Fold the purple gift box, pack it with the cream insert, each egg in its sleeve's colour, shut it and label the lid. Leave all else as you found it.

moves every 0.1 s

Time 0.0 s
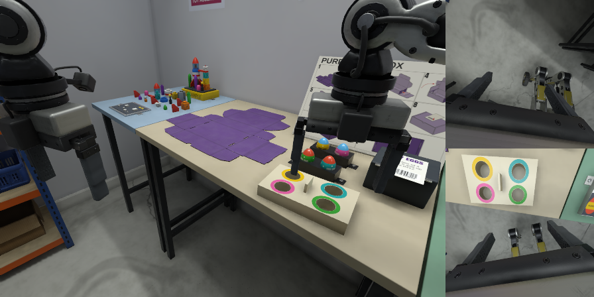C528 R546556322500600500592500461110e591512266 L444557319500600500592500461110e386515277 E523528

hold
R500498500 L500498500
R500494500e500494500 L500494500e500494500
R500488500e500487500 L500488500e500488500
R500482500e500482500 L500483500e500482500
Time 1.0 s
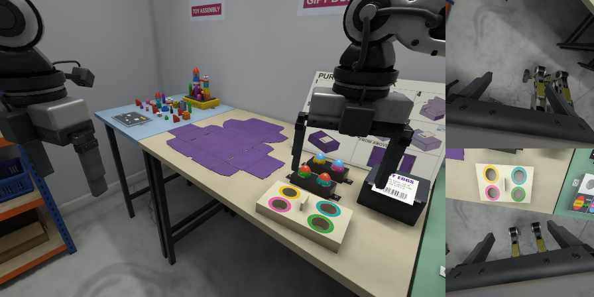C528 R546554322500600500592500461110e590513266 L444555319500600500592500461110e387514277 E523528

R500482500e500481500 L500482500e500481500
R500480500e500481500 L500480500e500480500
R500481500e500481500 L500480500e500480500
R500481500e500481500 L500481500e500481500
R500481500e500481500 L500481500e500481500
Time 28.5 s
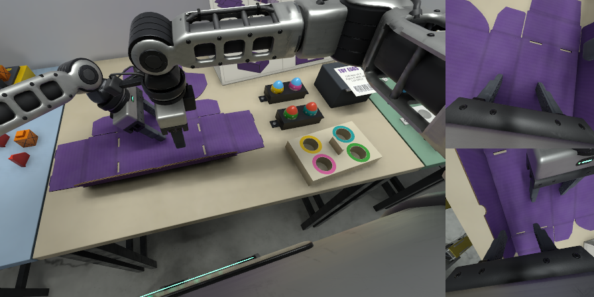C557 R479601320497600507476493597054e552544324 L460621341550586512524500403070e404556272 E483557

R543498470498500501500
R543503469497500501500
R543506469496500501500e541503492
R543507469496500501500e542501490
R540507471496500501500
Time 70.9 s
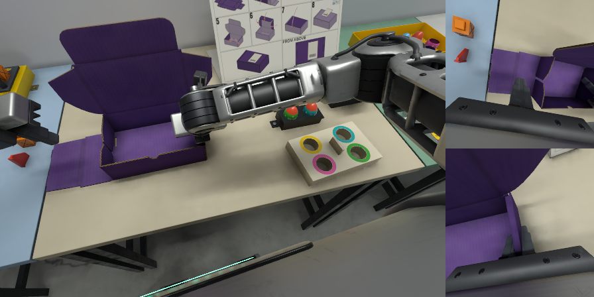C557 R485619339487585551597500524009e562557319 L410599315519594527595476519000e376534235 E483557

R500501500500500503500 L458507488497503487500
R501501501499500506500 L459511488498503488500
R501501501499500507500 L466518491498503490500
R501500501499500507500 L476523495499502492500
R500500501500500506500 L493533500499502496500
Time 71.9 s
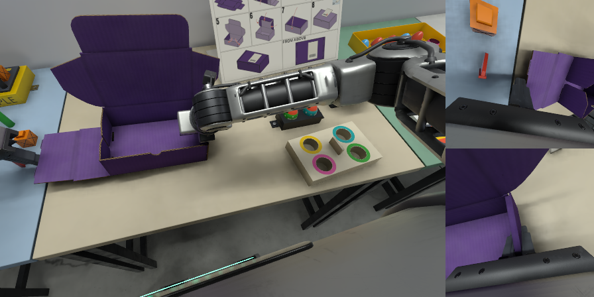C557 R486619339480585549597509524009e568558317 L397616312538590522590459515000e376540233 E483557

R499501500502500493500 L506487502
R499501500502500494500 L512477504500499500500
R499501500502500495500 L517469505499499503500
R499501500502499497500 L520466505498499506515
R499501500 L523467506498498509500
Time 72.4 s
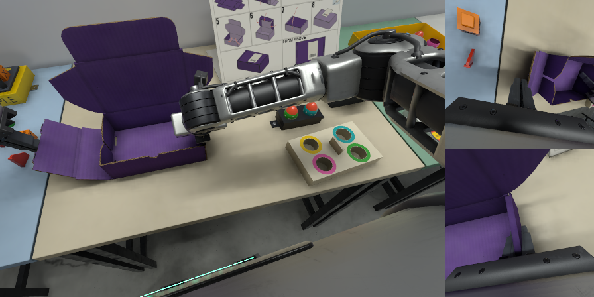C557 R485619339487585551597500524009e563557319 L405602314532592521592464518014e375536232 E483557

L526470507497498512540
L529476507496498514530
L533483508496498514531e509486532
L534492510e510491530
L535500512501500499500e509498524
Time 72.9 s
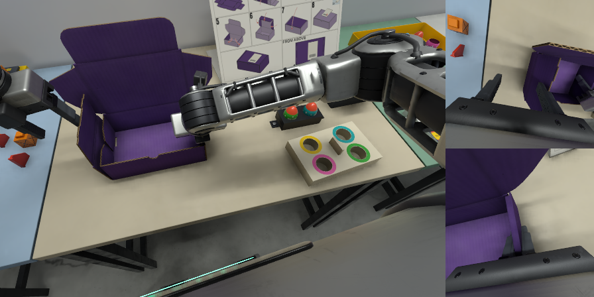C557 R485619339487585551597500524009e562557319 L421593318513598517596484522073e379530245 E483557

L533508512504501491500
L530514510507502487500
L527521509509503484500
L525525508509504483500
L520525506510504484500
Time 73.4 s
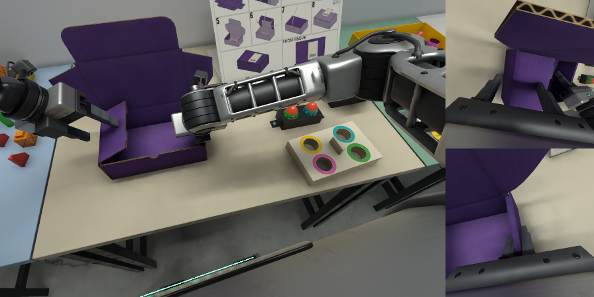C557 R485619339487585551597500524009e563557319 L436602323538588529589457513073e380537247 E483557

L515523504510503489500
L507521502507499506500
L500516504503494523487
L497510506502491528500
L495507506504490526485e514496527
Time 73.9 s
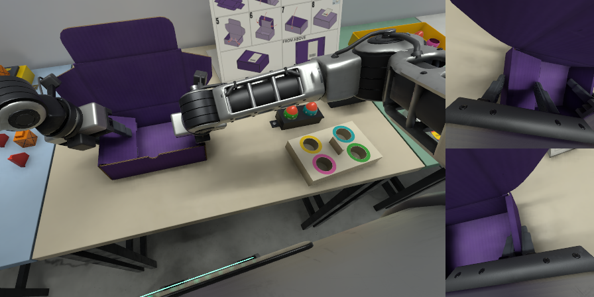C557 R485619339488585551597500524009e562557319 L438610325514591539596478516054e382540251 E483557

L493507506504490525500e516497528
L492508506504490525490
L489508505504490522491
L488508503504491517460
L489506501504495510490
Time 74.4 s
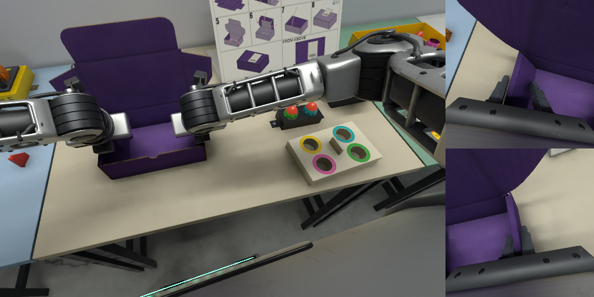C557 R486619339488586550597500524009e562557319 L433614327473585545594513532033e391542264 E483557

L492502500504499502460
L497501499504504494490
L498499499503507489468
L499500498502508488500
L498498499502507490500
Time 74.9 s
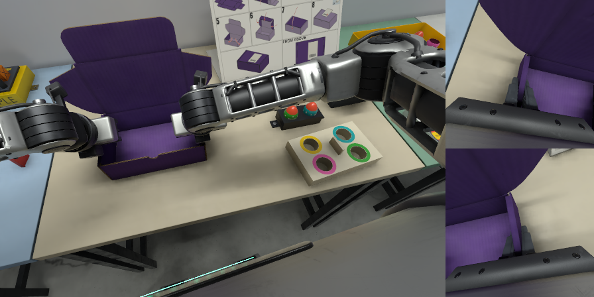C557 R485619339488585550597500524009e562557319 L432614327490585552597497523009e385542256 E483557

L500497500500502498500
L501496500499498504500
L501496500499498503500
L500498500
hold
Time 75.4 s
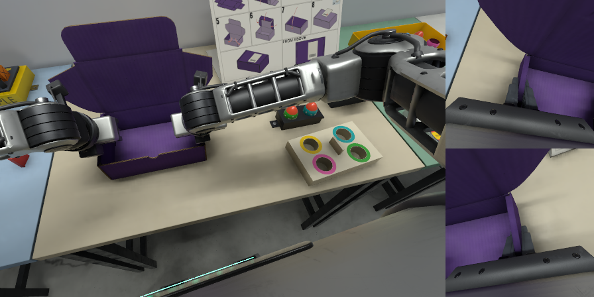C557 R485619339487585551597501524009e563557319 L432613327486584552597501525008e386542256 E483557

hold
hold
hold
L500499499
L501498499
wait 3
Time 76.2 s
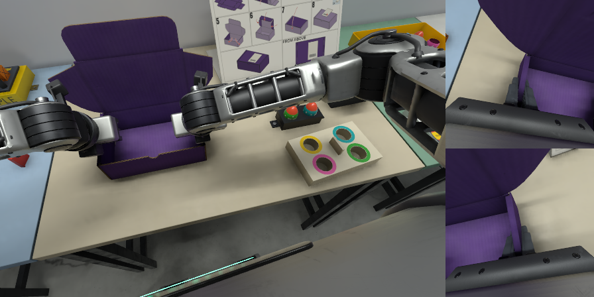C557 R485619339486585551597501525009e563557319 L432612326485584552597501525008e386542256 E483557

L502509498499500498508e501501501
L502518497
L502522496
L501526496499500500508
L500524497
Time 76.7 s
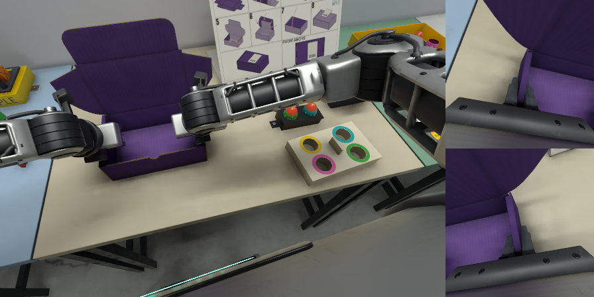C557 R486619339487585551597500524009e562557319 L432618326487584552597500524010e386544257 E483557

L500517498
L499514498499498503500
L497515498499496505510
L496516498499494508504
L497516498499494508500
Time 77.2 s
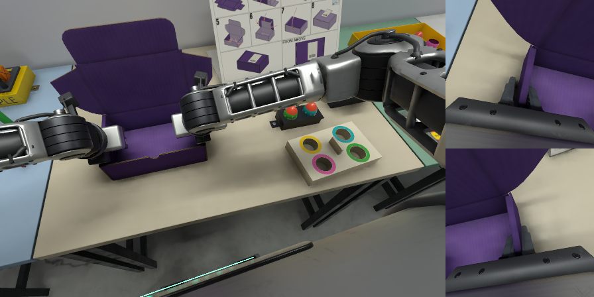C557 R485619339488585551597500524009e562557319 L431620326482585549596505527016e388545259 E483557

L498516498500495506500
L497516498501496505503
hold
hold
L499515499
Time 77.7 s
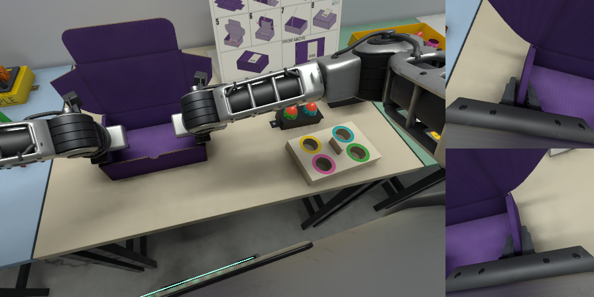C557 R485619339487585551597500524009e562557319 L431620326477585548595509529018e389546261 E483557

hold
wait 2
R499495501501500500510 L500506499502500500508
R499491501501500500524 L502498500503501497516e496497496
R500488501 L501489500503502496500
R501485499499500500500 L502479499502503496500
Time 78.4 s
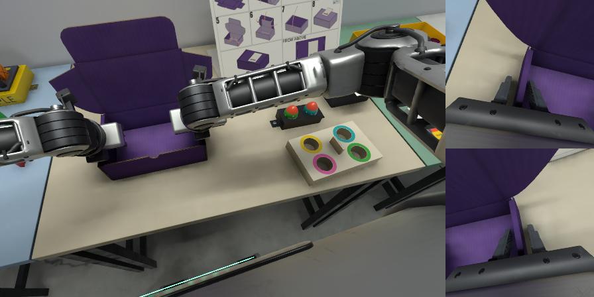C557 R485615339487585551597500524033e563555319 L432616325484586549596503526034e388543259 E483557

R503475495494500499500 L501469495497502495500
R506467491489500497500 L500464490491501495500
R513466488487500497500 L497464487488503496500
R522471487488500497503 L493468486489507497503e491475488
R535483489491499497500e531485497 L488476488492511497500
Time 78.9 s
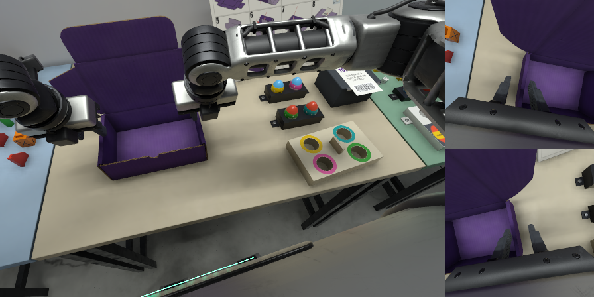C557 R493599333491594534597500525036e568547321 L430598320494593536598499518037e383532253 E483557

R545494490493499498500 L484484490495514497500
R550500491495499499500 L481490491498516497500
R551503491496498498500 L480492491499517497500
R551503492496498498500 L479492491499518497500
R552503492496498499500 L479492491499518497500
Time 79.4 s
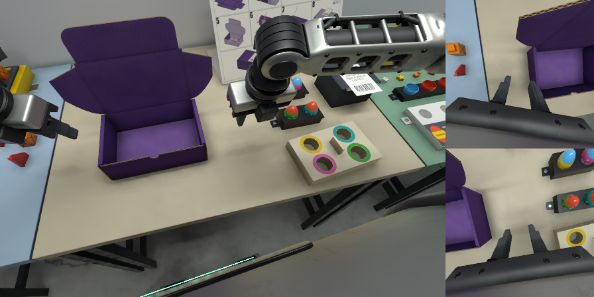C557 R519599329493596526596500528036e593543312 L420593315510594532599494488037e377529239 E483557

R552503492496499499500 L479493491500518497500
R552502492496499498500 L479493491500519497503
R552502491496498498500 L479493491499519498500
R552502491497498499500 L479492491499518498500
R552502492497499499500 L479492490499518497500
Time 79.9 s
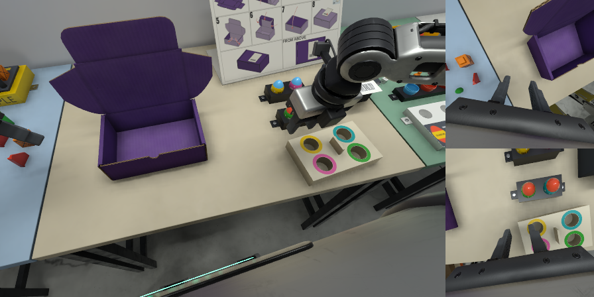C557 R547600324494598519595500531036e616537291 L409589310525594525589488457040e374529228 E483557

R552502492496499498500 L480493491500517497500
R552502492496498498500 L488496494500511498500
R548502493496498499500
R531501495 L500500500
R511501498
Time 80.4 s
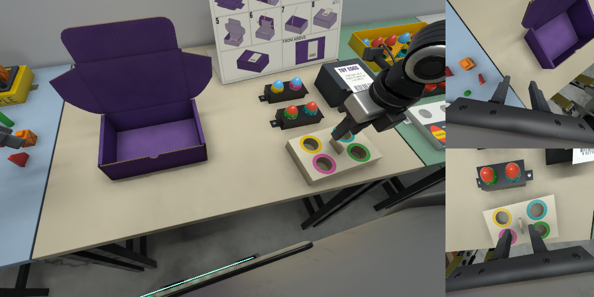C557 R569601321495599514594500533036e626528270 L404587308530593521583486445040e374529225 E483557

hold
hold
R501520500500500499496
R502536500
R501533500500500500496
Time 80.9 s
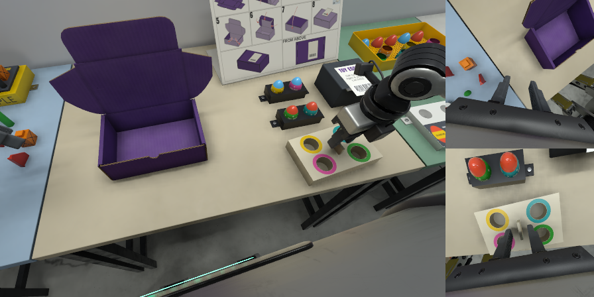C557 R569611321496599513594500533028e625530272 L404587308530593521583486445040e374529225 E483557

R500519500
R499508499500500500496
R500502500
R500500500500500500496
hold
